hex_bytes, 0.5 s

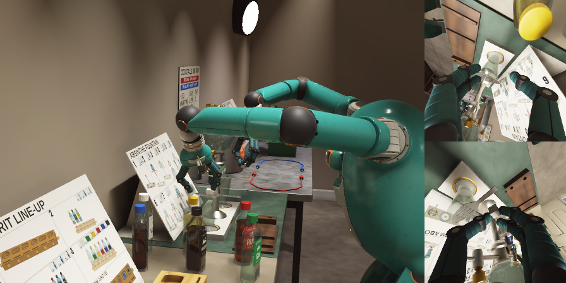R 120 367 1752, -16 88 -45, 71 -22 -67, 7, tips 0 -13 145, 12 14 147, -12 9 145. L -21 372 1421, 15 88 45, -97 22 -12, 50, tips 0 34 145, 12 -33 147, -12 -33 147. Base. Camera 555, 0 17 99, 100 -3 0

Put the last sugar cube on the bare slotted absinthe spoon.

78C41C89E6E18AB5B3FFF8008008008008008008008008008008008008008008009A2800800800800800800800800800800800800
